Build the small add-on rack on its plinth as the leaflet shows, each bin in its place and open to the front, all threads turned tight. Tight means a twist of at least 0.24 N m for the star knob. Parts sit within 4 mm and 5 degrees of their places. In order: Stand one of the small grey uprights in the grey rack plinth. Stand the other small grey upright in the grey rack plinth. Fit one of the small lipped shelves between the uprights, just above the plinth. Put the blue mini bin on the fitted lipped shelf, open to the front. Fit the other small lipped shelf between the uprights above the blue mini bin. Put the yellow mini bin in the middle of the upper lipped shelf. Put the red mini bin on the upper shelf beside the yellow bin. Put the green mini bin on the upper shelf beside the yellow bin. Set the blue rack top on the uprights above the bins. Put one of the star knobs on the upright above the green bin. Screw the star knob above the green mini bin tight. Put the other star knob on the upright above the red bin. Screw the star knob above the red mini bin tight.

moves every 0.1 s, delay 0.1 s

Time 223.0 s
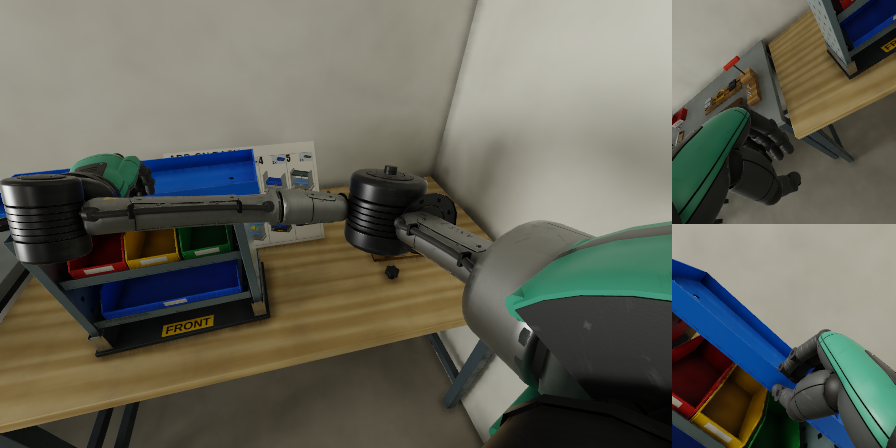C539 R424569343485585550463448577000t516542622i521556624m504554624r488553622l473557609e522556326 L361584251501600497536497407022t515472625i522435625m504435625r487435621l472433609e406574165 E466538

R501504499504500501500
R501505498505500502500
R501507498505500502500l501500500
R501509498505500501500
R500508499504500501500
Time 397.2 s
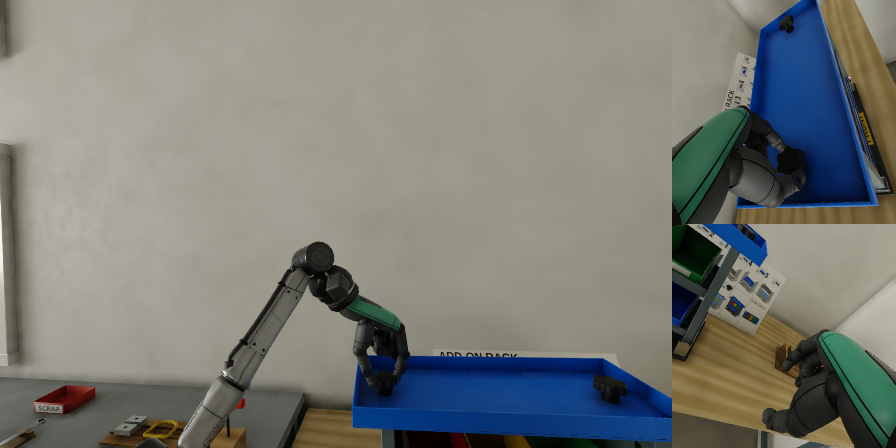C499 R622582285512594531535467588033t515514625i515580625m506543574r490540566l479539560e615541163 L523561371501600500402501480015t522473624i514431625m506455563r490457556l478458551e455570326 E530495

L501499498500505500500t495460482i509545477
L501499498500505500500
L501499497500506500500t494461481i509545476
L501499497500506500500
L501499498500505500500
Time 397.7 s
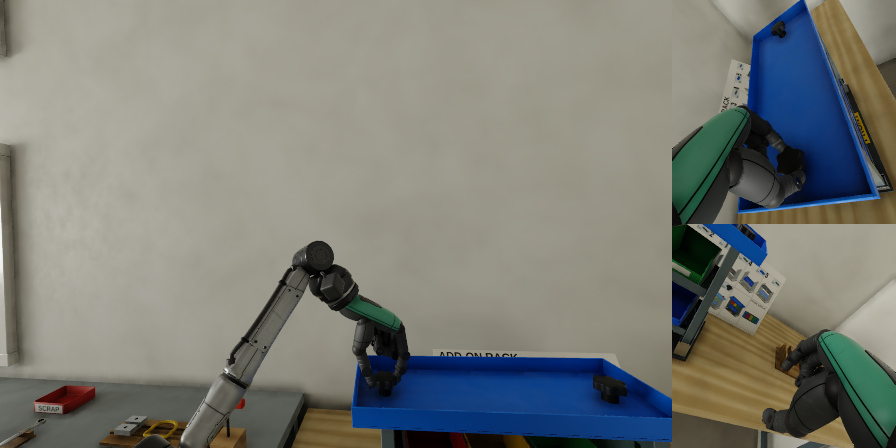C499 R622582285512594531535467588033t515514625i515580625m506543574r490540566l479539560e615541163 L523561371501600500401501487015t521473624i514431625m506455563r490457556l478458551e455569326 E530495

L501499498500505500500t493461481
L501499497500506500500
L501499498500506500500
L500499499500498500500
Lt492461482i508546476
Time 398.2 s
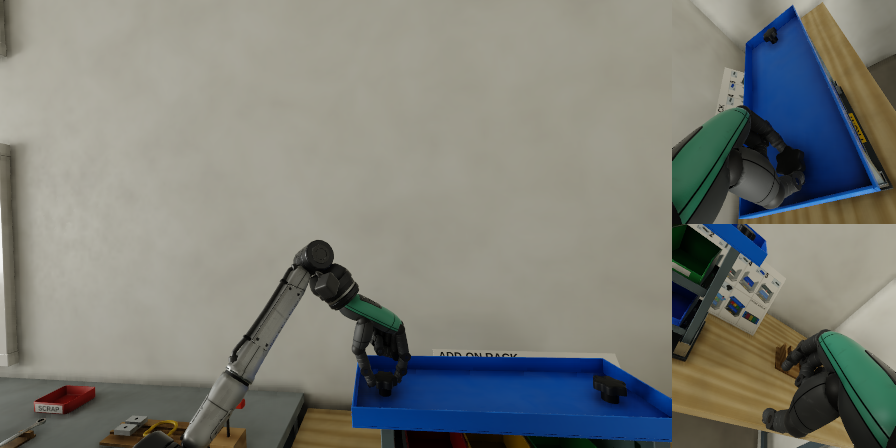C499 R622582285512594531535467588033t515514625i515580625m506543574r490540566l479539560e615541163 L523561371501600500400501494015t520473624i514431625m506455563r490457556l478458551e456568326 E530495

hold
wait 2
Lt496479494i505526492
Lt499500500i500501500
Lt500501500i500499500
Li499498500
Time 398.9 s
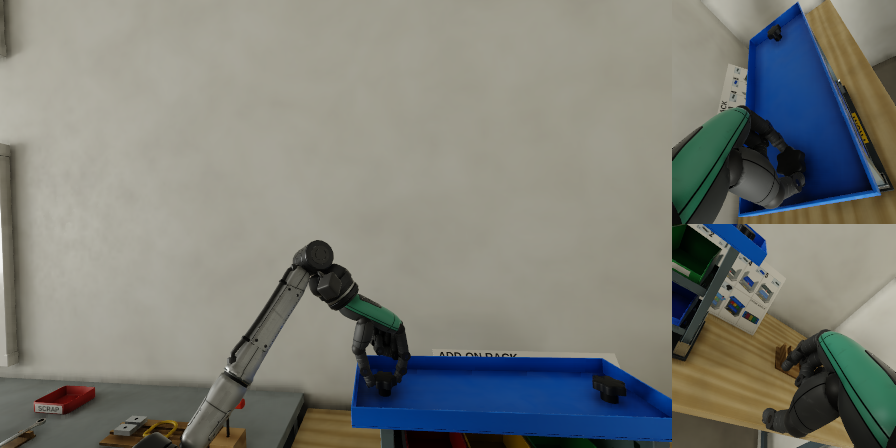C499 R622583285512594531535467588033t515514625i515580625m506543574r490540566l479539560e615541163 L523561371501600500400501490018t520476624i515430626m506455563r490457556l478458551e455569326 E530495

Lt499501500i500498500
Lt499502500i500498500
Lt497509499i500492499m500501504r500502504l500502502
Lt497510500i501492500m500502507r500501503l501503503
Lt497507500i500495500m500502507r500502507l500502505
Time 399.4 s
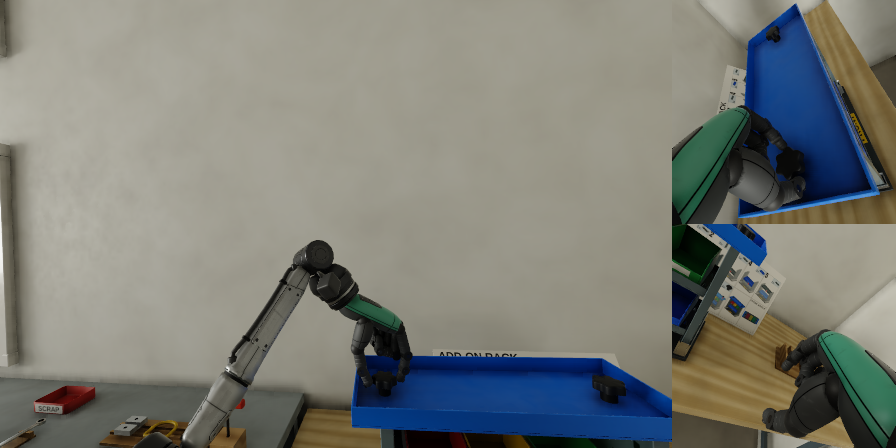C499 R622583285512594531535467588033t515514625i515580625m506543574r490540566l479539560e615541163 L523561371501600500400501491027t518481624i514423625m506456565r490458558l478460552e456569327 E530495

Li500499500m500500506r500500504
Li500501500m500499504r500500504l501500503
Lt499500500m500499503r500500502l501500502
L500494500r500500502
L500483500r500500502l500500502
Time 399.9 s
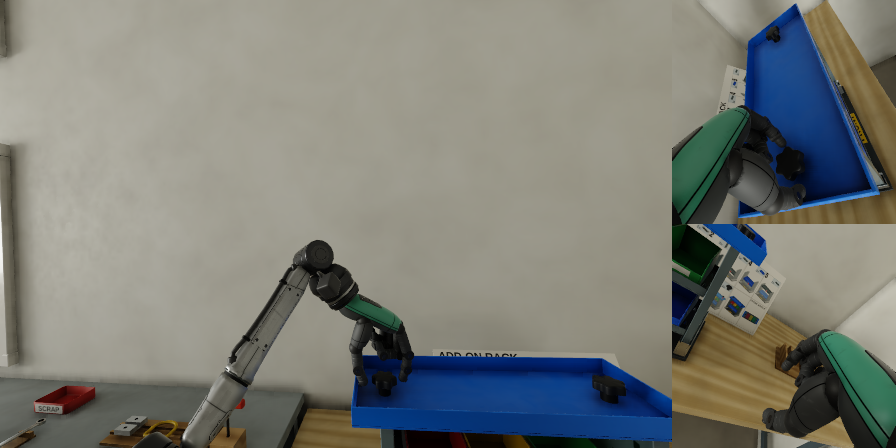C499 R622583285512594531535467588033t515514625i515580625m506543574r490540566l479539560e615541163 L523561371501600500400501491033t515486624i515421626m506457573r490459564l479461558e456569327 E530495

L499472497e499478504
L497467491r500501501e491473504
L493468482e483477502
L490474473e477484500
L488479467e472488498
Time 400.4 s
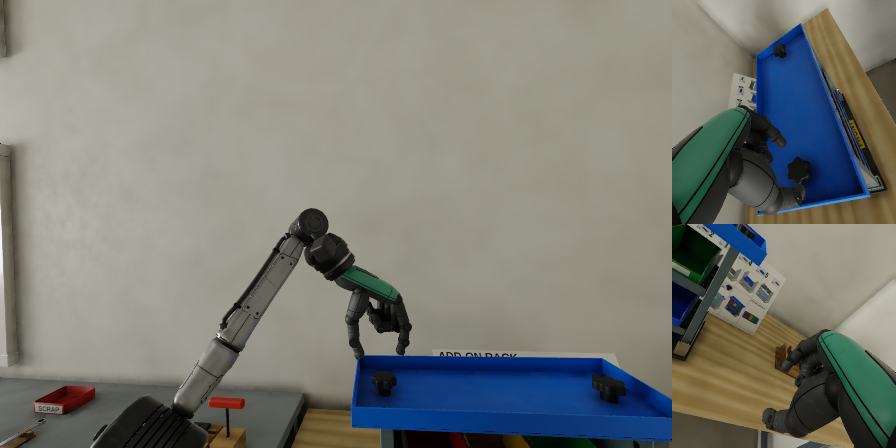C499 R622583285512594531535467588033t515514625i515580625m506543574r490540566l479539560e615541163 L521547366501600500400501491033t515486624i515421626m506456574r490460566l479461559e453559328 E530495

L488481465e474491497
L488481465e478489497
L489481466e482489497
L490482469e486491497
L491486475e485491496
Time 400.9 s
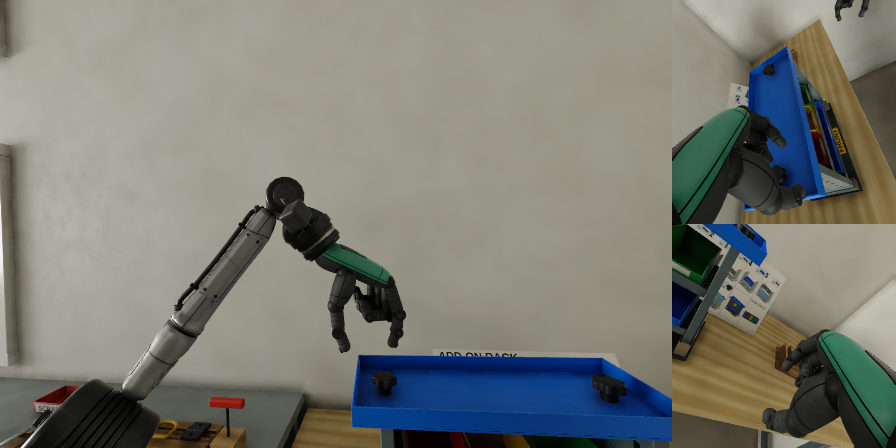C499 R622582285512594531535467588033t515514625i515580625m506543574r490540566l479539560e615541163 L515538349501600501400501491033t515486624i515421626m506456574r490460566l479461559e441553327 E530495

L494491484e489491497
L497496493e493494498
Le500499500
hold
hold
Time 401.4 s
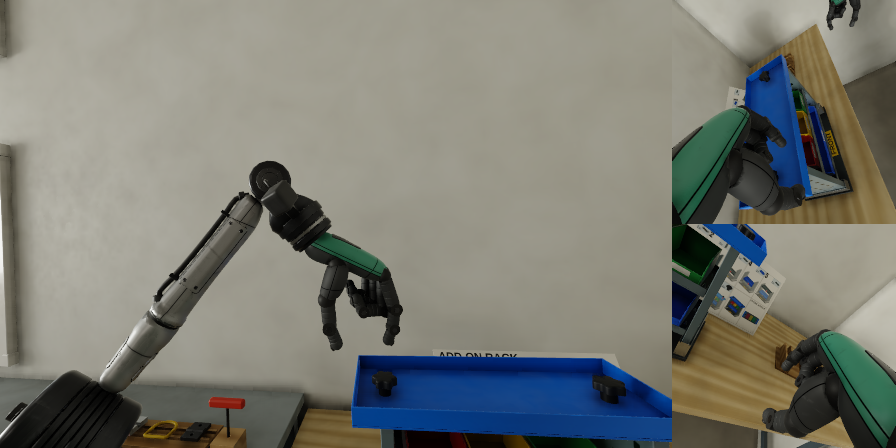C499 R622583285512594531535467588033t515514625i515580625m506543574r490540566l479539560e615541164 L513535343501600500400501491033t515486624i515421626m506456574r490460566l479461559e436550325 E530495

hold
hold
hold
hold
hold
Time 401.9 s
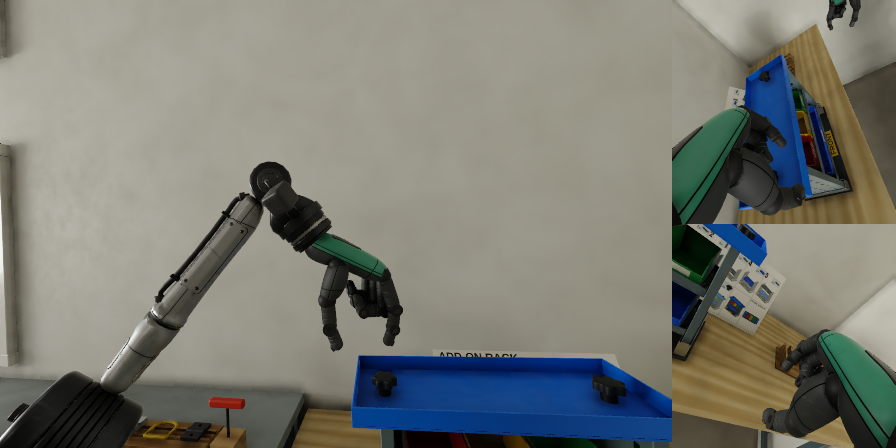C499 R622583285512594531535467588033t515514625i515580625m506543574r490540566l479539560e615541164 L513535343501600500400501491033t515486624i515421626m506456574r490460566l479461559e437550326 E530495

hold
hold
hold
hold
hold
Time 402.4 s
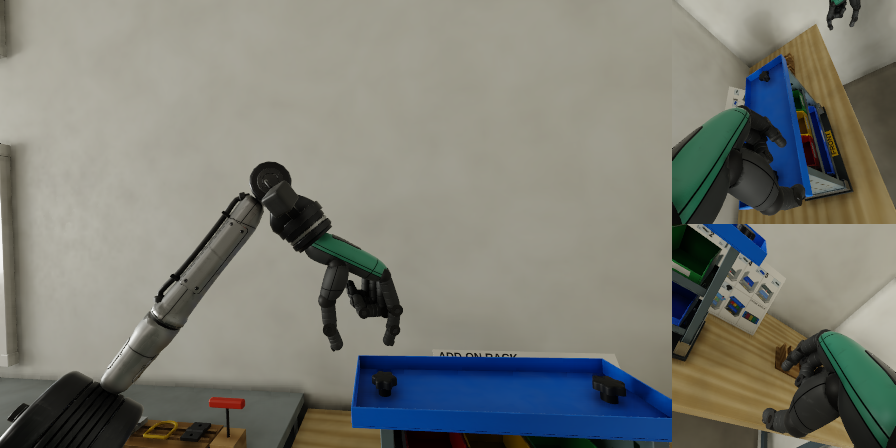C499 R622583285512594531535467588033t515514625i515580625m506543574r490540566l479539560e615541164 L513535343501600500400501491033t515486624i515421626m506456574r490460566l479461559e437550326 E530495

done
